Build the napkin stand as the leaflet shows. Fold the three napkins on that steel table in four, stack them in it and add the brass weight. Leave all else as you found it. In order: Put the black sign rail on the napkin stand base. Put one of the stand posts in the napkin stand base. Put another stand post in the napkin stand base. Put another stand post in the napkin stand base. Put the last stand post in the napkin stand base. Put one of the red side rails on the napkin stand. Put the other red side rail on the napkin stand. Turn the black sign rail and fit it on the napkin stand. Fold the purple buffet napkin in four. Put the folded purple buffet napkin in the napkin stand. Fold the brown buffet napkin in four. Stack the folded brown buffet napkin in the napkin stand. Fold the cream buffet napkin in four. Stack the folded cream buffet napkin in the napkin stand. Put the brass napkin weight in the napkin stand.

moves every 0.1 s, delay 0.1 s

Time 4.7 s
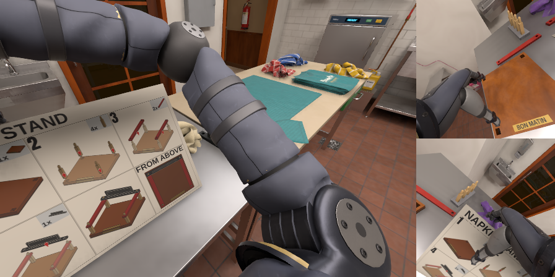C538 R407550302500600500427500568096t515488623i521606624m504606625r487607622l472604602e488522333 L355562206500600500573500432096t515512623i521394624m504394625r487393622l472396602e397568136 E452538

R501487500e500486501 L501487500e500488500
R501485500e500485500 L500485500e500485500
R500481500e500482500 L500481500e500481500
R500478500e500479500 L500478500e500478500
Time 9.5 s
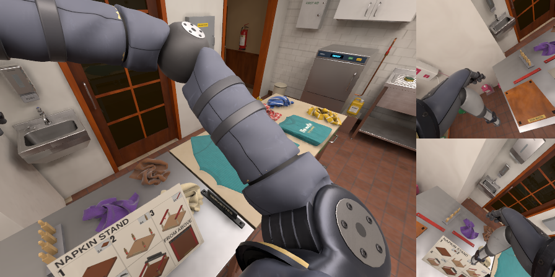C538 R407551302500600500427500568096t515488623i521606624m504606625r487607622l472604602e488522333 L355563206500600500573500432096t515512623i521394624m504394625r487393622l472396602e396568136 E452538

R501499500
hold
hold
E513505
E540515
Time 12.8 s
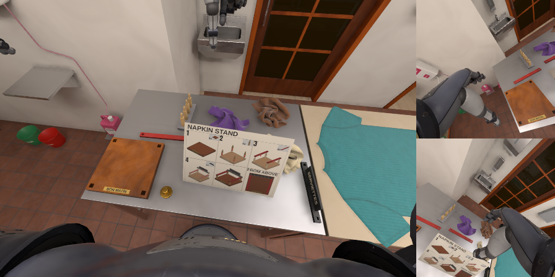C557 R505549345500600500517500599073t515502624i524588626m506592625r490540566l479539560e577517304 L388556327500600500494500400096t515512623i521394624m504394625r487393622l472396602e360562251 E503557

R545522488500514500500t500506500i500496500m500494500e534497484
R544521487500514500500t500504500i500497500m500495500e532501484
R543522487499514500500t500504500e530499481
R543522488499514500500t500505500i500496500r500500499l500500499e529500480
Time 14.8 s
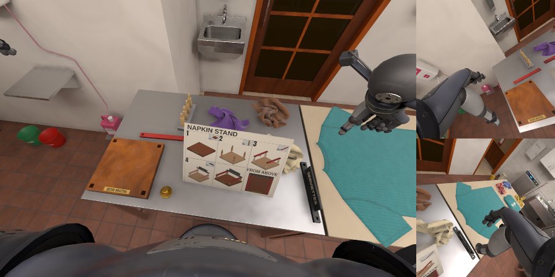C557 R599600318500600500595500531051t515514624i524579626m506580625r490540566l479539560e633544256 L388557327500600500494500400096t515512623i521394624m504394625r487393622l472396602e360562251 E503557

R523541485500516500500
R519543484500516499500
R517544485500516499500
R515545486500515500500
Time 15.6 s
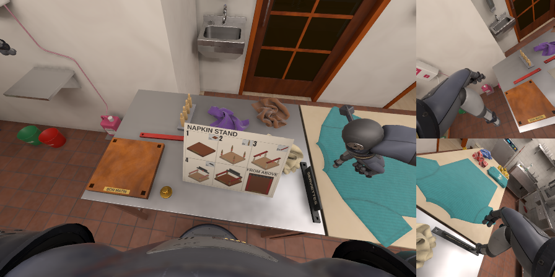C557 R614639306500600500600500490051t515514624i524579626m506580625r490540566l479539560e635555253 L388556327499600500494500400096t515512623i521394624m504394625r487393622l472396602e360562251 E503557

R501548499e494519517
R500540500
R500529500
R500515500
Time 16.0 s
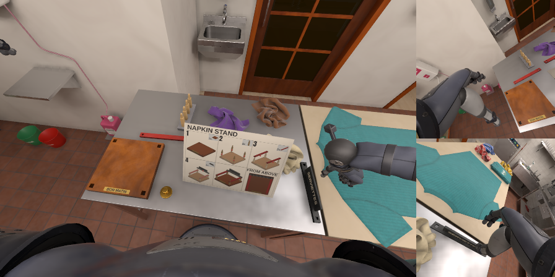C557 R615656306500600499600500491051t515514624i524579626m506580625r490540566l479539560e632562260 L388557327499600500494500400096t515512623i521394624m504394625r487393622l472396602e360562251 E503557

hold
R499500500
hold
R500501500t500503500i500496500m500496500
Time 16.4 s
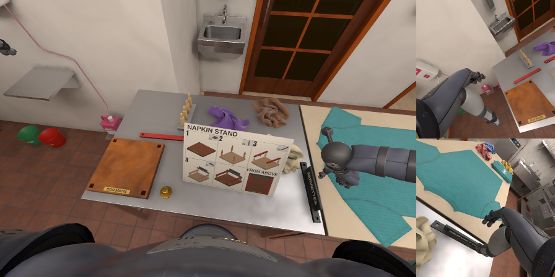C557 R614660306500600500600500491051t515514624i524579626m506580625r490540566l479539560e632564262 L388557327499600500494500400096t515512623i521394624m504394625r487393622l472396602e360562251 E503557

R501506500t500505500i500495500m500495500
R500514500i500494500m500495500
R500524500500501500500t500504500i500495500m500495500
R500532500t500504500m500496500
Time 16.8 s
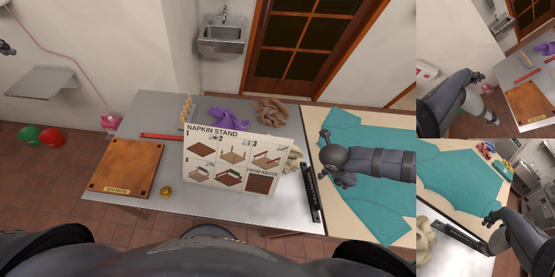C557 R614665306500600500600500491041t515518624i524574626m506575625r490540566l479539560e631565264 L388557327499600500494500400096t515512623i521394624m504394625r487393622l472396602e360562251 E503557

R501535500t500505499i500497499m500497499r500500499l500500499
R500534500501501500500t500501500i500500499m500499500
R500528500t500501500i500501500
R500521500
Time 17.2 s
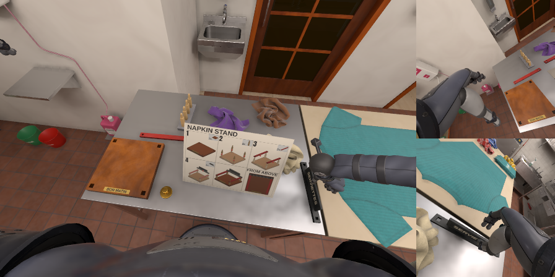C557 R615678306500600500599500489034t515522624i524570625m506572625r490540566l478539559e627572270 L388557327499600500494500400096t515512623i521394624m504394625r487393622l472396602e360562251 E503557

R500517500r500500501
R500515500
R500515500e493507509
R500516500
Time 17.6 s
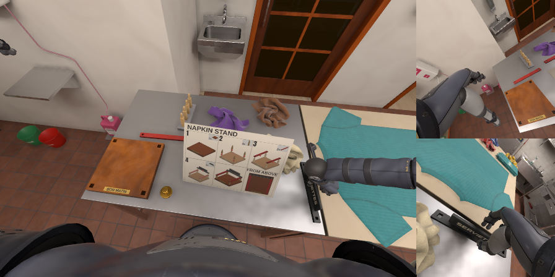C557 R615687306500600501599500489035t515522624i524572625m506572625r490540566l478539559e624577273 L388557327499600500494500400096t515512623i521394624m504394625r487393622l472396602e360562251 E503557

R500513501
R500509499
R500504500
hold
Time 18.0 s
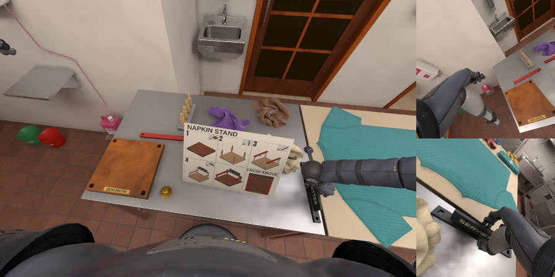C557 R614692306500600501599500489035t515522624i524572625m506572625r490540566l478539559e622580275 L388556327500600500494500400096t515512623i521394624m504394625r487393622l472396602e360562251 E503557

R500500500
hold
Rt500503500i500496500m500497500
Rt500504500i500495500m500495500
R500500499t500504500i500495500m500495500
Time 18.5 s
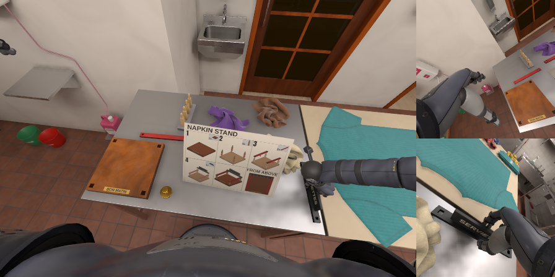C557 R615692307500600501599500489034t515523624i524571625m506571625r490540566l478539559e622580276 L388556327499600500494500400096t515512623i521394624m504394625r487393622l472396602e360562251 E503557

Rt499504500i500495500m500495500
Rt499504500i500495500m500495500
Rt500504500i500495500m500495500
Rt500504500i500495500m500495500
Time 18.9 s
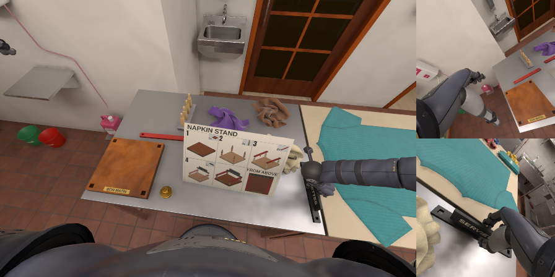C557 R614692306500600501599500489020t515529624i524564626m506564625r490540566l478539559e622580276 L388556327499600500494500400096t515512623i521394624m504394625r487393622l472396602e360562251 E503557

Rt500504500i500495500m500495500
Rt500504500i500494500m500495500
Rt500504500i500494500m500495500
Rt500504500i500494500m500494500
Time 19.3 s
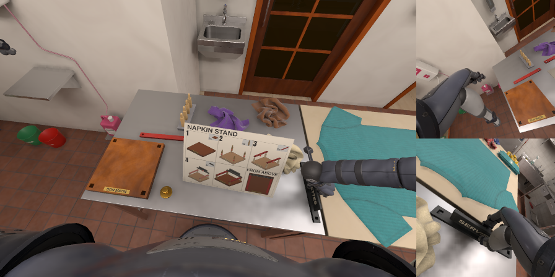C557 R615692306500600501599500489009t515533624i524557626m506558626r490540566l478539559e622580276 L388556327499600500494500400096t515512623i521394624m504394625r487393622l472396602e360562251 E503557

Rt500504500i500494500m500494500
Rt500501499i499498499m500499499
Rt501513496i498493497m500495497r500501498l501500499
Rt503526489i497488494m499490493r500500497l501500497
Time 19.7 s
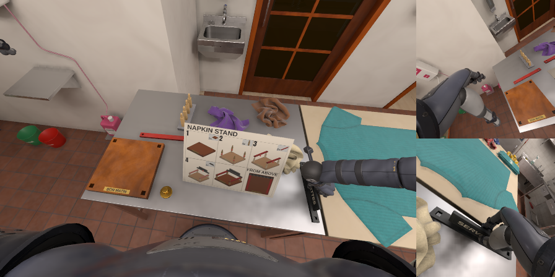C557 R615692306500600501599500489005t515534625i524554626m506554626r490540566l478539559e622580276 L388556327499600500494500400096t515512623i521394624m504394625r487393622l472396602e360562251 E503557

Rt505535483i496483492m499485491r500500497
Rr500500497l501500497
Rm500484492r500500497
Rm500484491r500500497l500501498
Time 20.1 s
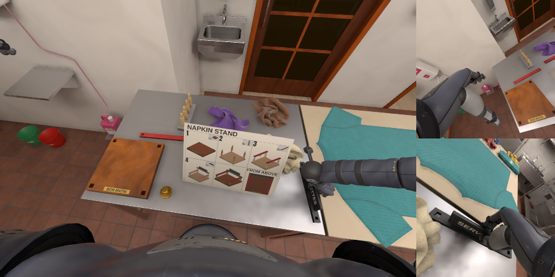C557 R615692306500600501599500489002t515536624i526552625m505554625r490540562l479539556e621580276 L388556327499600500494500400096t515512623i521394624m504394625r487393622l472396602e360562251 E503557

Ri493484492r500500497l500500498
hold
Rr500501497l500501498
hold
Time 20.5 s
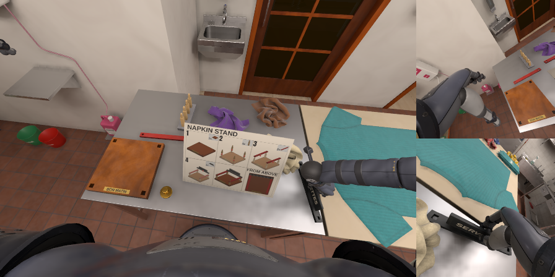C557 R614692306500600501599500489002t516536624i528551625m507554625r490540559l479539554e622580276 L388556327499600500494500400096t515512623i521394624m504394625r487393622l472396602e360562251 E503557

hold
Rr500501499l500501499
hold
hold
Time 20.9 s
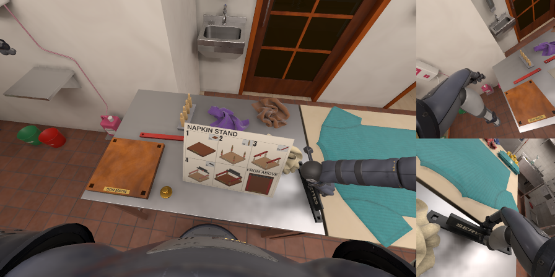C557 R615692306500600500599500489002t516536624i528551625m507554625r490541557l478541552e621580276 L388556327499600500494500400096t515512623i521394624m504394625r487393622l472396602e360562251 E503557

Rt505534483i491484492r499501499l500500499
hold
hold
hold
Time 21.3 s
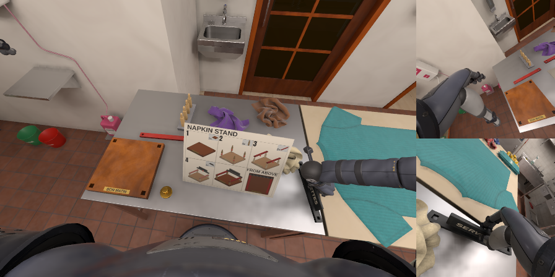C557 R615692306500600501599500489002t516536624i527552625m507554625r490542556l478541551e621580276 L388556327499600500494500400096t515512623i521394624m504394625r487393622l472396602e360562251 E503557

hold
R501495500
R501489500
R501483500
R501478500499499500500
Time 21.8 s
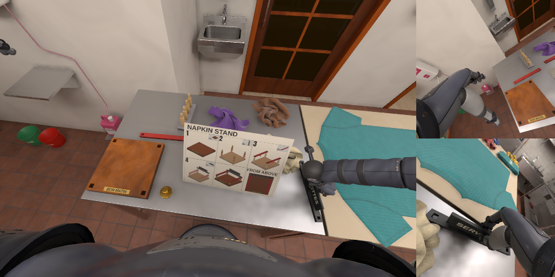C557 R615690306500600501599500489002t516536624i527552625m507554625r490542556l478541551e622578275 L388556327499600500494500400096t515512623i521394624m504394625r487393622l472396602e360562251 E503557

R501469500t506534483i492482491m498485491r500501499
R500462499
R500455499
R501450499
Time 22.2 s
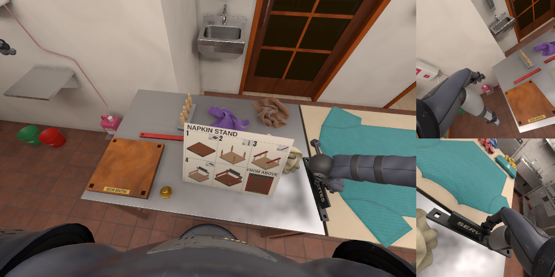C557 R615677306500600500599500490002t515536624i524553625m506554625r490543556l478541551e627571270 L388556327499600500494500400096t515512623i521394624m504394625r487393622l472396602e360562251 E503557

R501448499
R500449499
R500449499
R500449499
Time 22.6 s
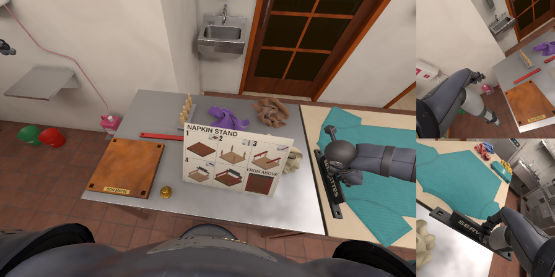C557 R615655306500600500599500490002t515537624i524553626m506553625r490543556l478541551e633562259 L388556327499600500494500400096t515512623i521394624m504394625r487393622l472396602e360562251 E503557

R498449501
R495451502
R493457503500496499500e502490492
R492463504500492499500
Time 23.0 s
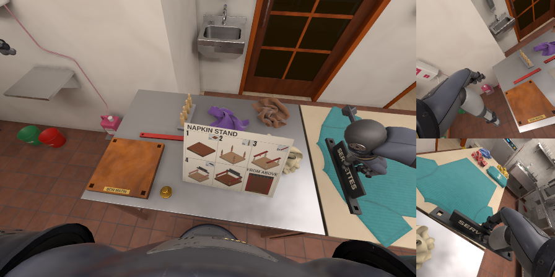C557 R614633306500600500599500490002t515537624i524553626m506553625r490543556l478541551e635557250 L388556327499600500494500400096t515512623i521394624m504394625r487393622l472396602e360562251 E503557

R491470504500488500500
R491476504499484500500
R492478504500483500500
R491478505500483500500
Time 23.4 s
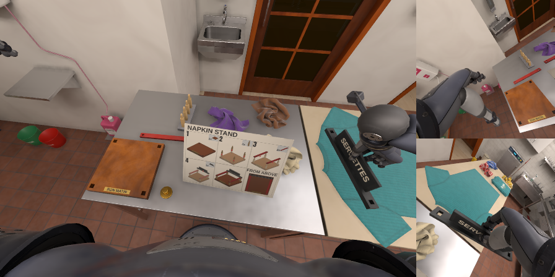C557 R611621307500600500600500504002t515537624i524553626m506553625r490543556l478541551e636555246 L388557327500600500494500400096t515512623i521394624m504394625r487393622l472396602e360563251 E503557

R489479505500483500500
R488479506500483500500
R488479506500482500500
R488479506500482500500
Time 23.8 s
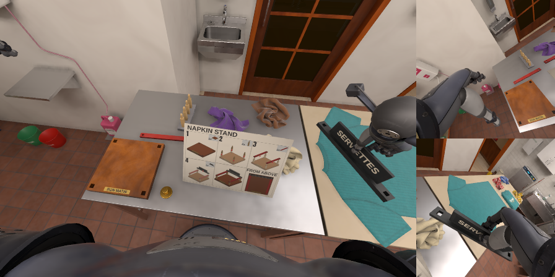C557 R606611310501600500595499533002t515537624i524553626m506553625r490543556l478541551e636555243 L388557327499600500494500400096t515512623i521394624m504394625r487393622l472396602e360563251 E503557

R488479506500483501500
R487479506500483501500
R487479506500483500500
R487479507500483500500
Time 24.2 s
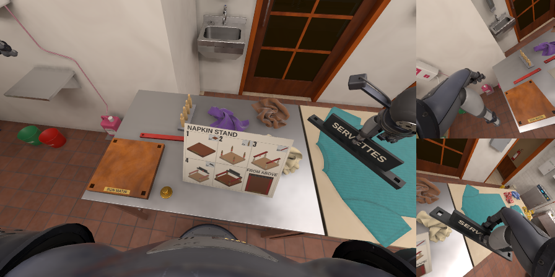C557 R601602313500600500583500556002t515537624i524553626m506553625r490543556l478541551e636554240 L388557327499600500494500400096t515512623i521394624m504394625r487393622l472396602e360563251 E503557

R487480507500483500500
R487479506500483500500
R487479506500483500500
R487479506500483501500
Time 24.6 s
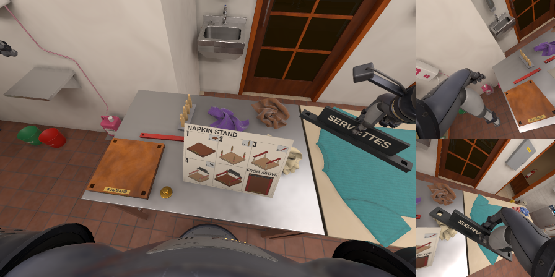C557 R596594315501600499568500574002t515537624i524553626m506553625r490543556l478541551e636553240 L388557327499600500494500400096t515512623i521394624m504394625r487393622l472396602e360563251 E503557

R488479506500483501500
R488479506500483500500
R487479506500483500500t505533483m499486493
R487480506500483501500
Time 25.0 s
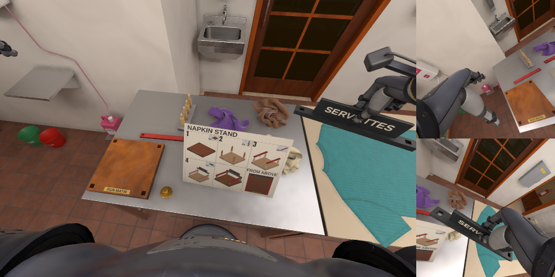C557 R590584318501600500544500590002t515537624i524553626m506553625r490543556l478541551e636551241 L388557327499600500494500400096t515512623i521394624m504394625r487393622l472396602e360563251 E503557

R490483506500486501500
R493488504500490500500
hold
R499498500501499500500
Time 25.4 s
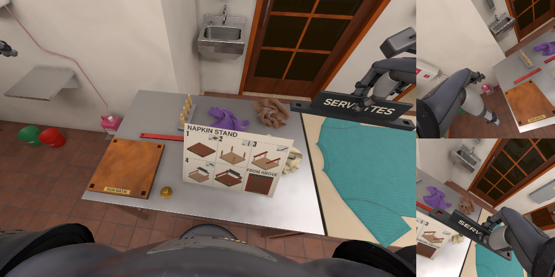C557 R585577321500600499524500597002t515537624i524553626m505554625r490543556l478541551e636550243 L388557327499600500494500400096t515512623i521394624m504394625r487393622l472396602e360563251 E503557

hold
hold
E502499
E514495
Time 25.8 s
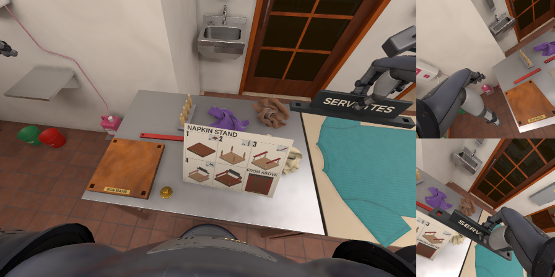C557 R585576321500600500523500597002t515537624i524553626m505554625r490543556l478541551e636550243 L388557327499600500494500400096t515512623i521394624m504394625r487393622l472396602e360563251 E503557

E538487
E569477
E600467
E626459
